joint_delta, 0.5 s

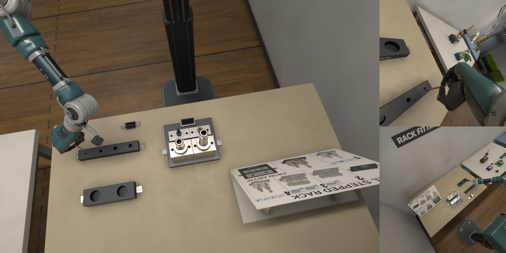R joints 73 58 -110 84 38 -73 106, 524 -449 110, -13 -18 -97, 52 -85 8, 0, tips 17 35 106, 19 52 108, 6 43 66, -10 41 59, -21 40 53. Torso joints 896. Base. Camera 824 -29 869, -38 0 -93, 14 99 -5

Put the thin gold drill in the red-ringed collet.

R512511520701503362609500t501503499i501497498m500500499r499501498l500500500 B500500500
